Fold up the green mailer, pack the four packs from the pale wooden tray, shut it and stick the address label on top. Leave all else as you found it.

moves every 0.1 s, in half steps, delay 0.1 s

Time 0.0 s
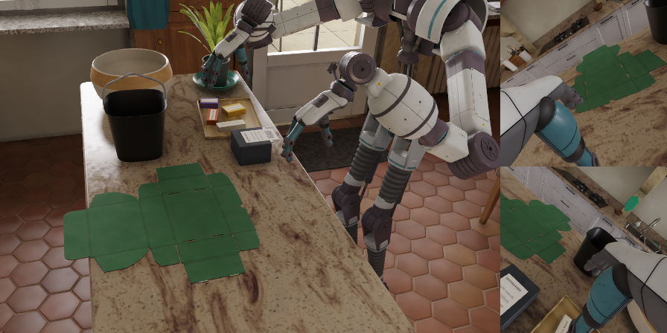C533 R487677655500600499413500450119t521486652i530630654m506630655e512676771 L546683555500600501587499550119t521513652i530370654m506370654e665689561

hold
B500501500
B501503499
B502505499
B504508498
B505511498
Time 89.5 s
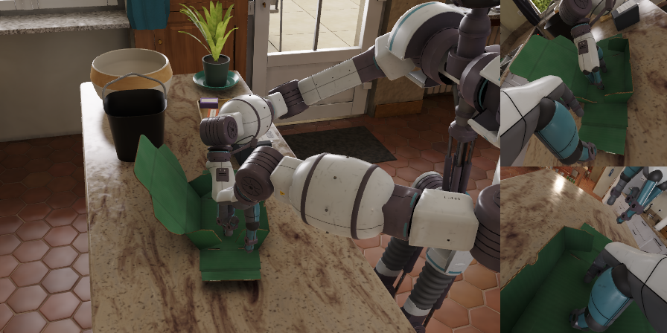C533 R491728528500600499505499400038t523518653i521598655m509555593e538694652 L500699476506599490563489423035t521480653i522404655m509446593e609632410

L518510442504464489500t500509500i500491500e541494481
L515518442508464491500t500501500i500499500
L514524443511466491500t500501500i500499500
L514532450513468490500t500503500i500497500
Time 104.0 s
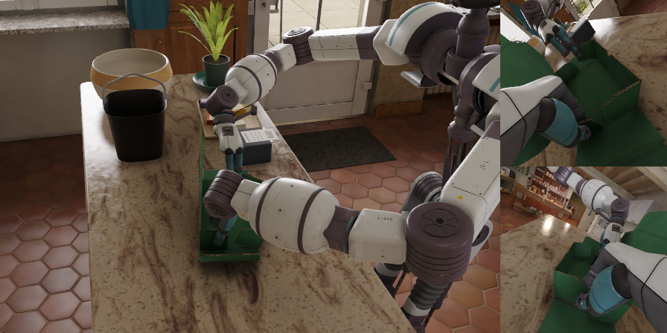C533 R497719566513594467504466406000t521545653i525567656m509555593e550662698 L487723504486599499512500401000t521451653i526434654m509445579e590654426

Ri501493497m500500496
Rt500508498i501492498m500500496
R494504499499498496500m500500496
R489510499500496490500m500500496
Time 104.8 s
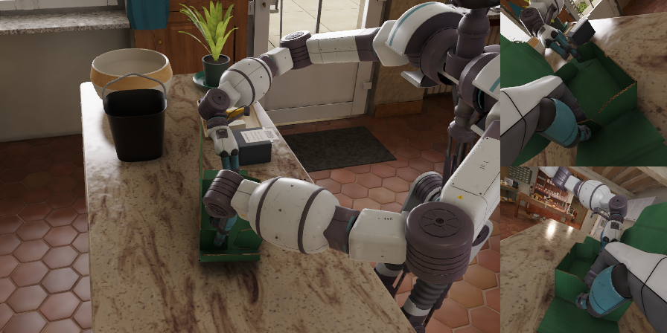C533 R495721566522592467504466406000t522546653i525567655m509554583e547665694 L487723504486599499512500401000t521451653i526434654m509445579e590654426

R485522497502494483500e478510469
R486522496500494484500t500507498m500501498
R489522496500494487500
R495522497
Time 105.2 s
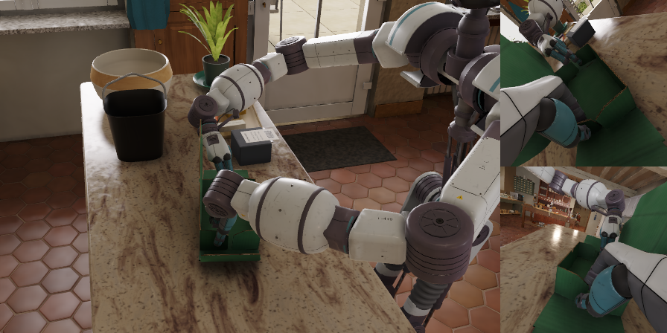C533 R493724566534589469504466406000t523546653i525567655m509555580e543668688 L487723504486599499512500401000t521451653i526434654m509445579e590654426

R499524498
R498530501502500499500
R498534501
hold
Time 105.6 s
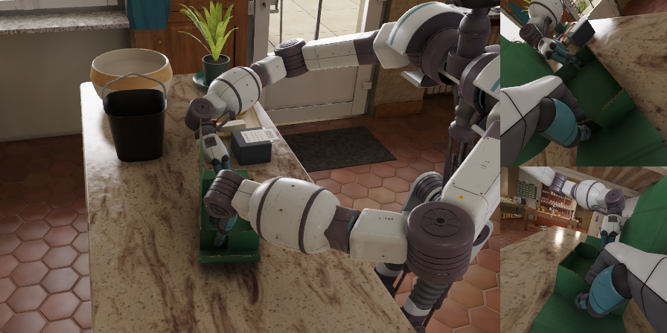C533 R492725565536588469505465406000t523546653i525567655m509556578e542669686 L487723504486599499512500401000t521451653i526434654m509445579e590654426

L496518498
hold
hold
L496514498t502488496i501511496m500499500
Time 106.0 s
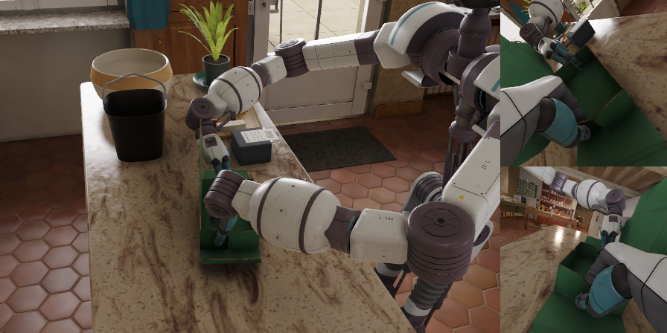C533 R492725565535589469506465406000t523546653i525567655m509557577e542669686 L487723504486599499512501401000t520451653i526434654m509445579e590654426

L495510497t500499500i500501500m500499500
L495506497t500501500i500499500m500501500
L493502498m500501500
L492496499t501501500i500500499e497488500
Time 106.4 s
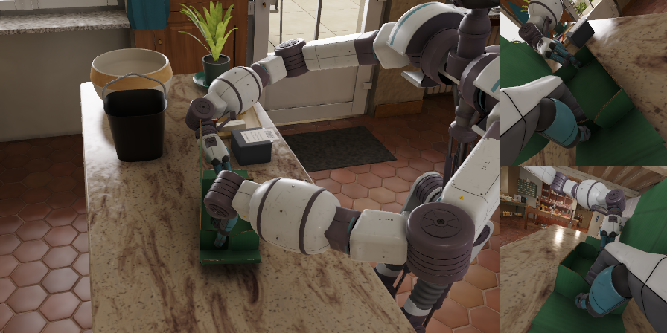C533 R492725565534589469506465406000t523547653i525567655m509557577e542669686 L487724504486599499512500401000t520452653i525432655m509445579e590655426

L494496499
L506502501t501504500i500496500
L518510501t501509499i499490500m500500506
L528510503t501513499i498487500m500500507
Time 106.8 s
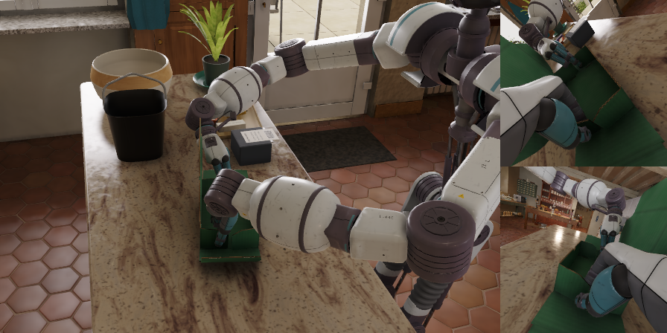C533 R492725565534589469506465406000t523547653i525567655m509556577e543669686 L488723504486599498512500401000t520454653i525431654m509445579e590653425

L532506508t501512500i498488500m500499509
R500532500 L521504517t500510500i498491500m500500504
L504504525t500505501m500500503
L493504526m500500503
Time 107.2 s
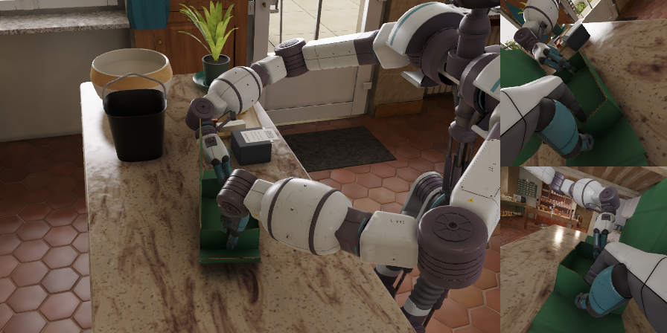C533 R492725565534589469506465406000t523547653i525567655m509556577e543669686 L495724506486599498512500401016t521468653i523416654m509445588e594654422

L492504522
L494498505m500500503e496492501
L497486492e501486494
L496460485m500500502e505476491
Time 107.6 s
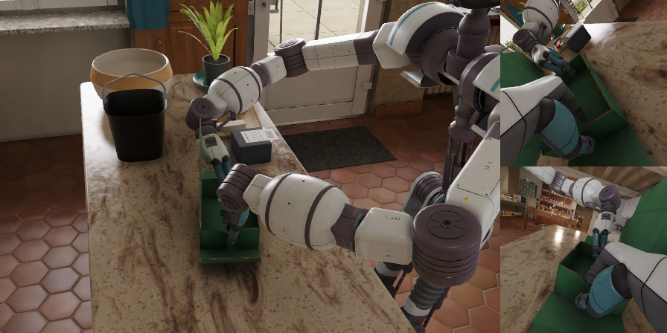C533 R492725565534589469506465406000t523547653i525567655m509556577e543669686 L494723509486599498512500401020t521470654i523414654m509446591e593652423

L497438487t500502499i499498500e504468489
L495416484500498497500t500505499i499495500e507458487
L500418474499492496500t500509500i499492500e512458483
L503442452497480492500t500510500i499490500e526462475
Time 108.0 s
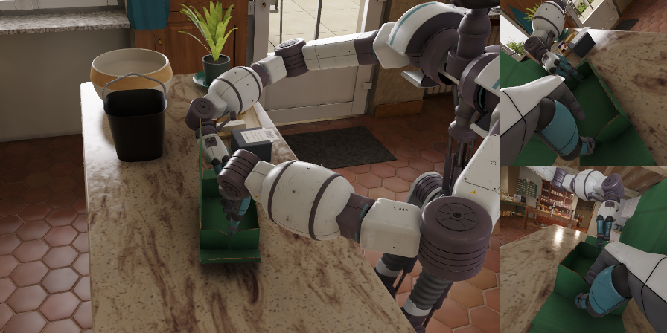C533 R492725565534589469506465406000t523547653i525567655m509556577e543669686 L495710507486599498512500401023t521472653i522412654m509445593e594647421

L507476431497470490500e538472470
L509494421497464487500e542478469
L508494420497464487500e543478471
L509494421496464488500e540478473
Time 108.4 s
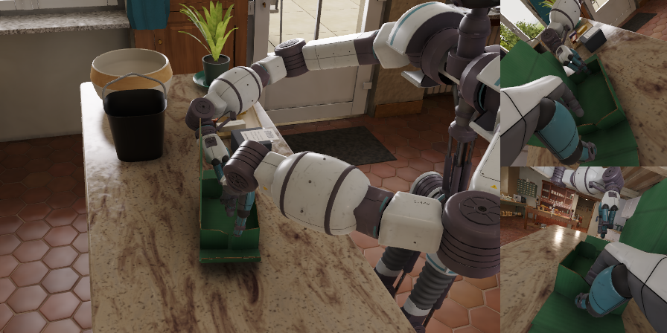C533 R492725565534589469506465406000t523547653i525567655m509556577e543669686 L497702494493600494531497405037t521481653i521402654m509445593e601640415

L508496423496464488500t500501500i500499500e540480476
L507496425497464487500t500505500i500496500e538482477
L509498427499464488500t500508500i500492500e538484480
L512508434501466489500t500510500i500490500e539490479
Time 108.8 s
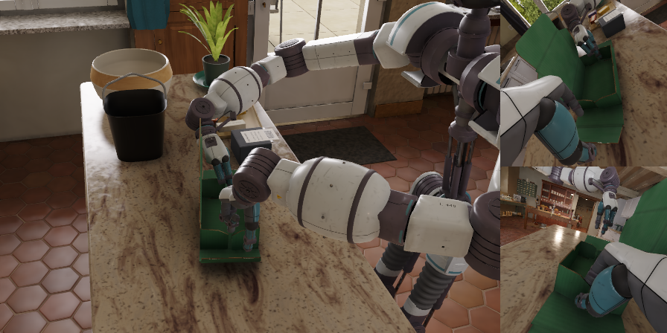C533 R492725565534589469506465406000t523547653i525567655m509556577e543669686 L500699478504600492554491416039t521483653i521401654m509445593e609636410

L513510442504466492500t500509500i500491500
L513516449504464492500
L511516453507464492500t500499500i500501500
L512522460508464491500t500501500i500499500
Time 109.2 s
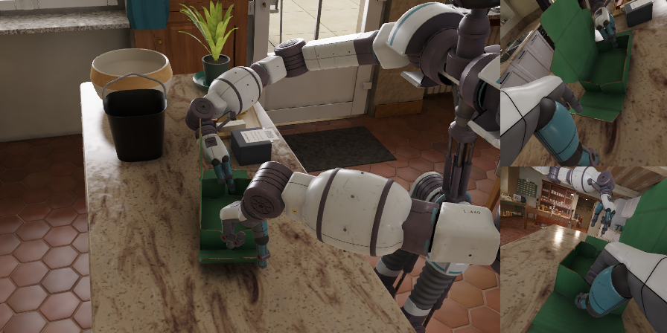C533 R492725565534589469506465406000t523547653i525567655m509556577e543669686 L505701466512599496572488432055t521494653i521390655m509445593e618635406

L511532466513466490500t500505500i500496500
L509542475515468490500t500509500i500491500
L507552479518470488500t500508500
L504556486520472487500e516518498
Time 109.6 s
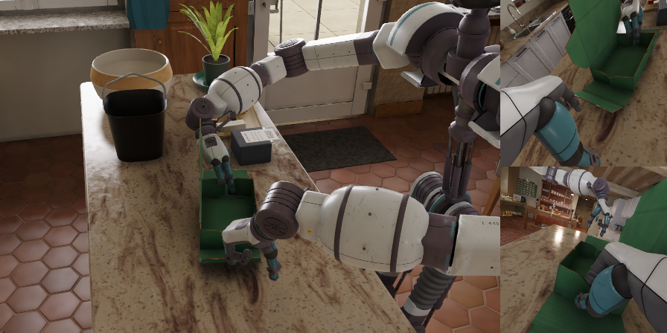C533 R492725565534589469506465406000t523547653i525567655m509556577e543669686 L508706459518598508586488451062t521498653i521386655m509445593e625637404

L504554489520474489500e516516498
L501536494512484493500
L500518497505494496500
hold
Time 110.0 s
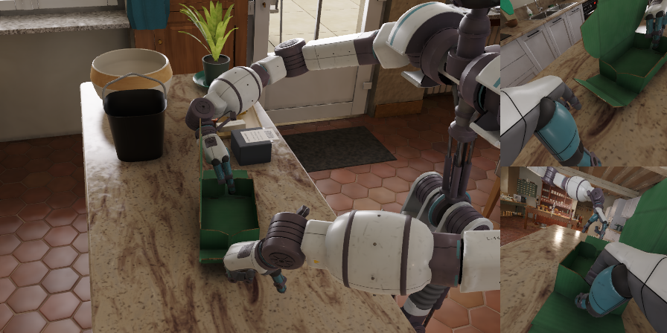C533 R492725565534589469506465406000t523547653i525567655m509556577e543669686 L510715457523594524593487465068t521503653i521382655m509445593e627640403

L494502499
L494504499500500500500
hold
L494524502507498499500
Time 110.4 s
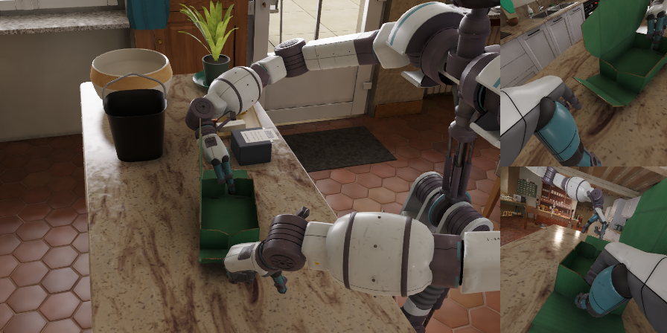C533 R492725565534589469506465406000t523547653i525567655m509556577e543669686 L510715457523594524593487465068t521503653i521382655m509445593e628640403

L494558505520496499500
L494576515526496500500
L492564529520498499500
L488538540512504503500t500498500i500501500
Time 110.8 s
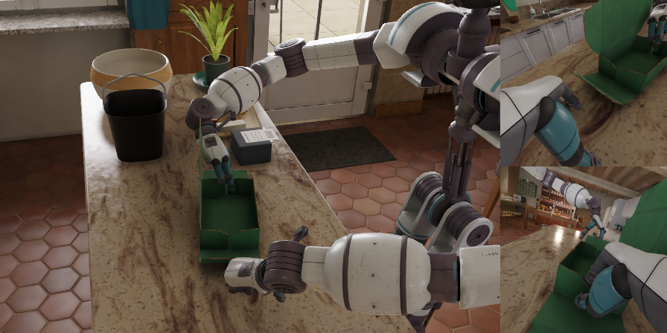C533 R492725565534589469506465406000t523547653i525567655m509556577e543669686 L510725460522590537594491466068t521503653i521382655m509445593e628647404

L488520543505510506500t501494501i501505501m500500499
L487508536501512512500t500497500i500501500m499500500e489508506
L487498526500514513500t500496500i500504500
L488496520500516513500t500496500i500503500
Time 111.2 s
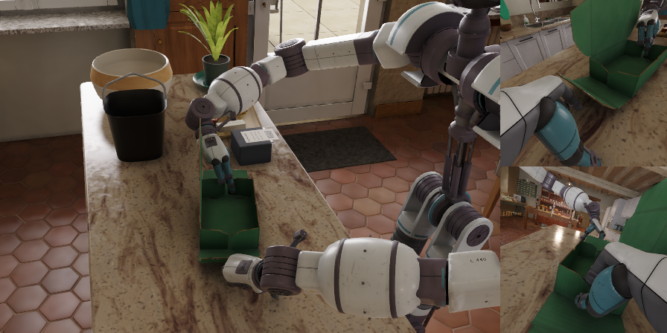C533 R492725565534589469506465406000t523547653i525567655m509556577e543669686 L508728468519590538591498459063t521498653i521385655m508445593e625652406

L488496520503518513500t501487501i501512501m501500497
L486484524502520516500t500498500i500501500m501500500
L482468529502524519500t500499500i500502500
L481458530502526519500t499499499i499500499m500500502
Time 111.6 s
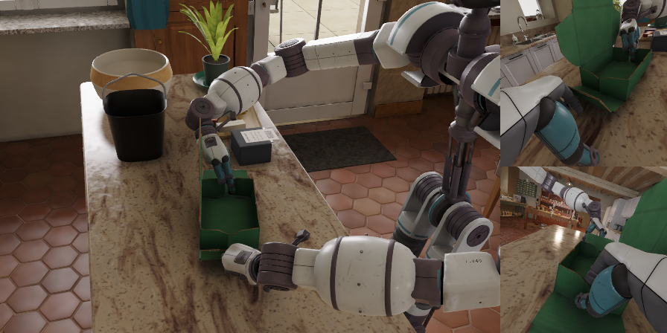C533 R492725565534589469506465406000t523547653i525567655m509556577e543669686 L506725472514592537585508447052t522491654i522392655m509446592e624654407

L483464524502522516500
L486472518503518513500i500503500
L486474518504518512500t500497500i500503500
L485474520504518512500t501491500i501508500m500500497e484502505
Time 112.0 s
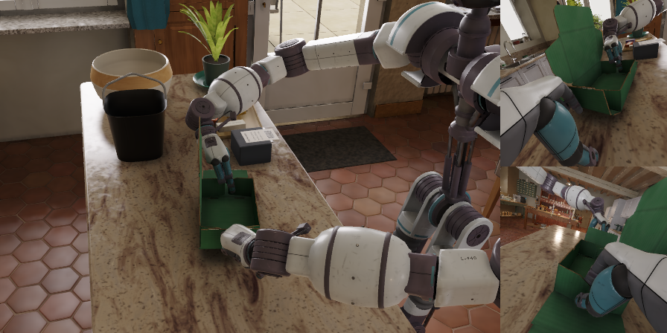C533 R492725565534589469506465407000t523547653i525567655m509556576e543669686 L504717478508593536574519435049t521489653i521394655m509445593e622655408

L486476521503518510500t501484499i502515499m500501496
L486476521503516510500t501478498i502520498
L485478522503516510500t500504500i500495500m500500502
L485482522503518510500t500508501i499491501
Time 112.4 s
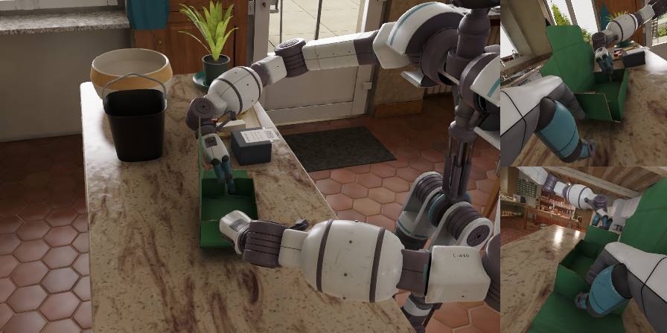C533 R492725565534589469506465407000t523547653i525567655m509556576e543669686 L502711482505593537564526427021t522471652i523413654m509446589e619656409

L484486525504518512500t499510501i498487501
L484488525504518512500i499493500
L485488527503518510500m500500501
L485488527503518510500t500497500i500499500
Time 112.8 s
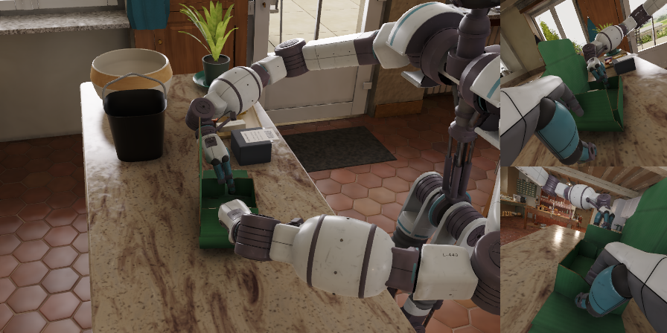C533 R492725565534589469506465407000t523547653i525567655m509556576e543669686 L500707487501592539551533421038t521482653i521400655m509446592e615658411

L484492528503518510500t501492500i501507500m500500499
L485496530504520512500t501486499i502514499m500500496
L484496528504520512500t501480497i502520498e472508517
L485498530504520512500t500486497i501513498m500500496
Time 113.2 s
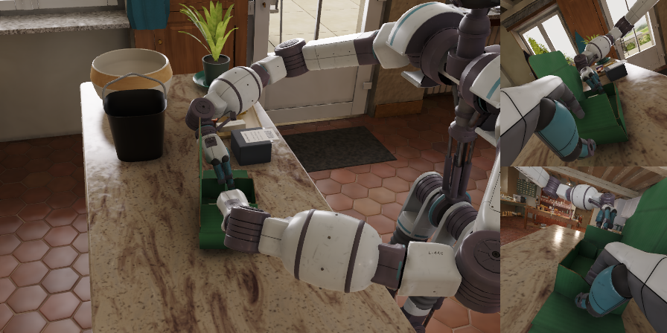C533 R492725565534589469506465406000t523547653i525567655m509556576e543669686 L497704493499591541536539415023t522472653i522411654m509446590e610661415

L485500530504520512500t499508501i499493501m500500503
L485504532503522510500i498485502m500500503
L484504531503522510500i498484502
L485512532506516511500i498489501m500500502
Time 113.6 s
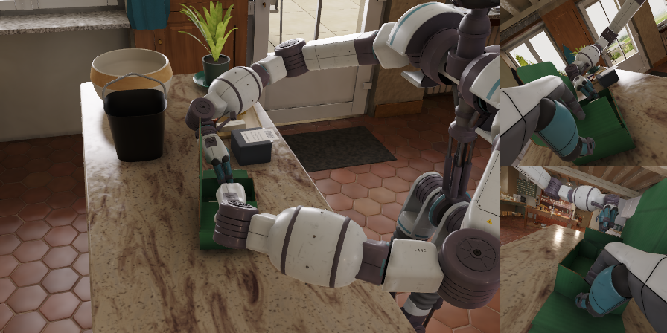C533 R492725565534589469506465406000t523547653i525567655m509556576e543669686 L495703500497590544520544412026t521474653i522409654m509446592e604663419

L490530539510506510500
L493544536509500508500t500499500i499498500e503536513
L494552525t500499500i500501500e501530512
L493554513501500502500t501494500i501503500e501524512
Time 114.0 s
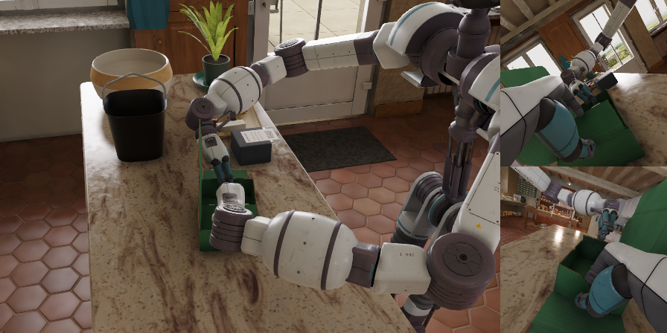C533 R492725565534589469506465406000t523547653i525567655m509556577e543669686 L494709507493587549513550414032t521476653i521401655m509446593e601669423

L494560505502500499500t501491499i501508499m500500497e501524512
L494550502i501511499
L496532501i501509499m500500496
Lm500500497
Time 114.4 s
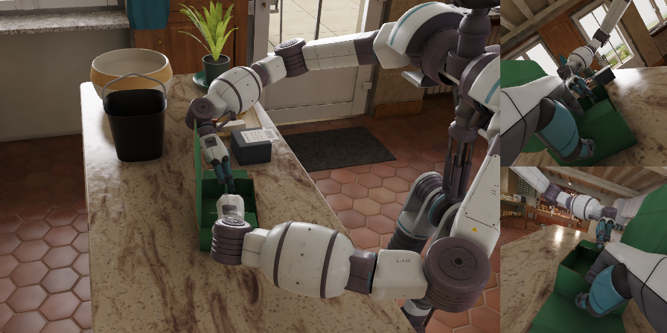C533 R492725565534589469506465406000t523547653i525567655m509556577e543669686 L494717507493587550512550414029t521474653i521404655m509446590e601673425

Li501504500
hold
R501524502t500514496i503484494m500499503 L493514501503500500500
R501510502t501523491i505474489m500499504 L493526495506500501500
R500504500t502528488i506470485m500499503 L495534497503500500500
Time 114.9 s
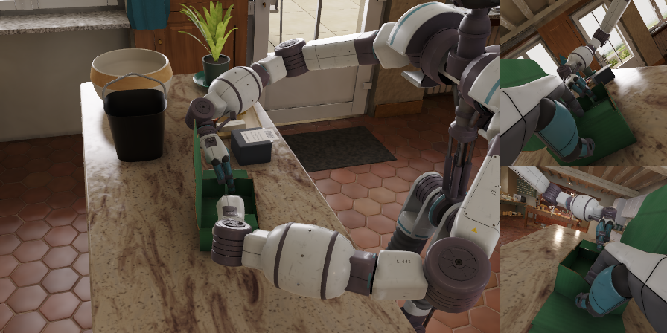C533 R492725565534589469506466406000t523547653i525567655m509556577e543669686 L494718507492586550512551415027t521473653i522405655m509446588e602674425

R500502497t502528488i506470486m500500501 L495530504493500498500
R500504500 L495524509485500497500
Ri506470486m500500499 L497528512481500495500t500496500i500504499
L497534515481500495500t500498500i500502500m500500502
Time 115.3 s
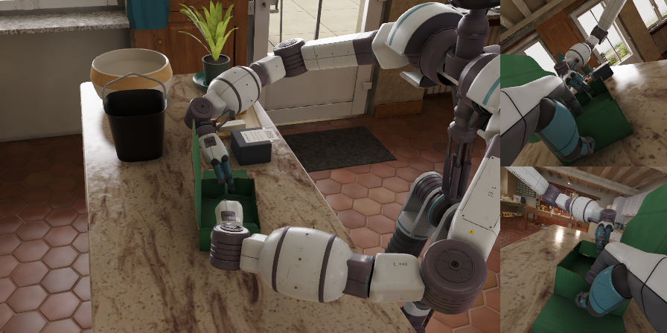C533 R492724565536588470505466406000t523548652i525566655m509556580e542669686 L493722507493588547512548413024t522470652i522407655m509446585e601675426

L498538520481500495500t500501500i500499500e482480504
L499540518483500495500m500500503
L500542516488500494500i500498500m500500504
L500534510m500498506
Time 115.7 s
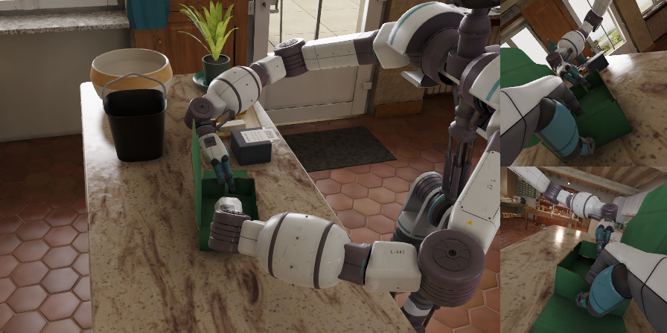C533 R492724565537588470505466406000t523549652i525566655m509556579e542669686 L493723508493593535513536408026t522473653i522407654m509445579e598669425

L501522504501500494500t500498500m500498506
L502512499t500493499i500507499m499501514
L502504496503502498500t501484498i501516498m499502510
L502500493t502484497i502516497m499502506
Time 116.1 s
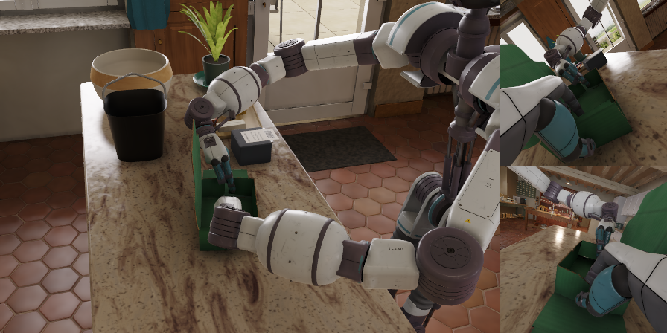C533 R492724565537588470505466406000t523549652i525566655m509556578e542669686 L493723508494594533514534407028t521473653i522406654m509444580e598668425

L499502493t501489498i501509499m500499501
L499502493t501488498i500505500
L501502492i500504500
L501504492t501489498i501505499
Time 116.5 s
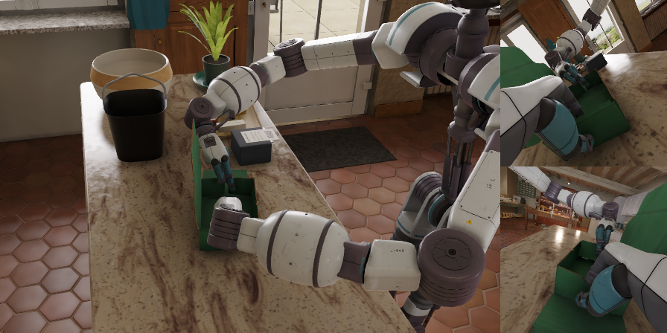C533 R492724565536588470505466406000t523549652i525566655m509556579e542669686 L493722506494594534513534407014t522466652i523418653m509445585e598668425

Lt501489498i501509498
L501508494t501490498i502511498
L501508494t501490498i502512498
L502508496t501489497i502511497m500500499
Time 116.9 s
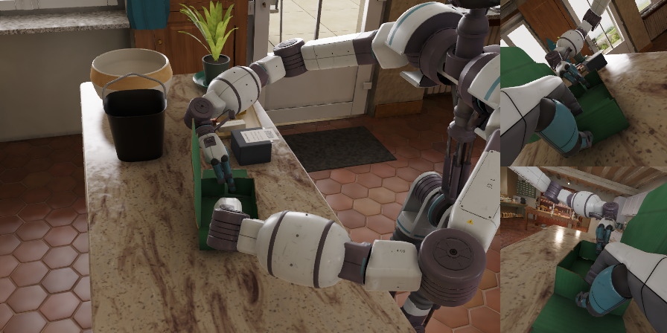C533 R492724565536588470505466406000t523549652i525566655m509556579e542669686 L493722505495594534513534407007t522459652i523420653m509445585e599668424

Lt500488497i501512497
L502506499t500488497i501511497
Lt501487496i502511497
Lt501486496i502513496m500500499
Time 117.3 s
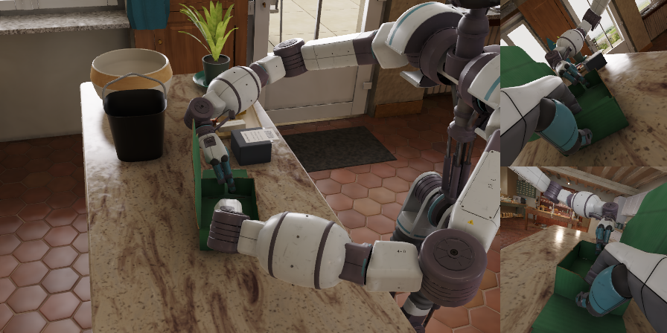C533 R492724565536588470505466406000t523549652i525566655m509556579e542668686 L493722505495594534513534407001t522456651i524424653m509445584e599668424

L500502500t501485495i502515495
L500498500t501485495i502516495m500500499
L498494501t502484495i503517495m500500499
L500494500t502483494i503518494
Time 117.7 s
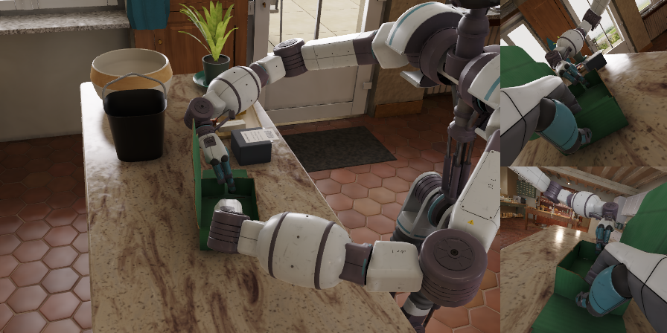C533 R492724565536588470505466406000t523549652i525566655m509556578e542668686 L493722504495594534513534407000t522454651i524425653m509445583e599668424

L500496500t502482493i503519493m500500498
Lt502480493i503521492
hold
Lt502479492i504522491m500500499
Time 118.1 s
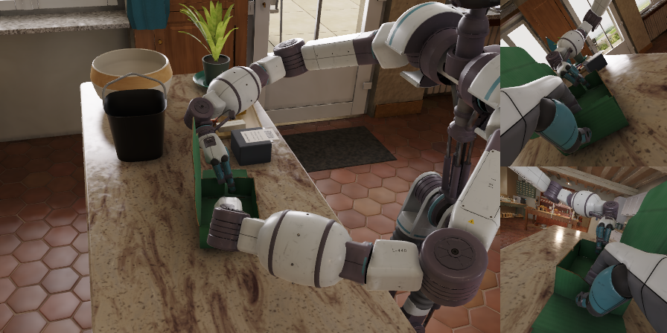C533 R492724565536588470505466406000t523549652i525566655m509556578e542669686 L493721505495594534513534407000t522453651i524425654m509445581e599668424

Lt502478492i504524491
hold
L501502502t503477491i505525490m500500499
L504500502
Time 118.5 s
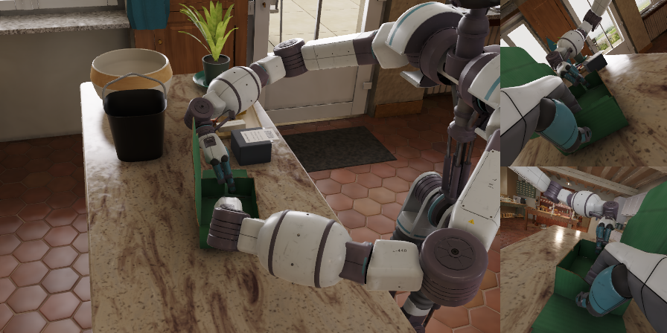C533 R492724565536588470505466406000t522549652i525566655m509556578e542669686 L493721504495594534513534407000t522453652i524425654m509445580e599668424

L504500502
hold
hold
L500506500
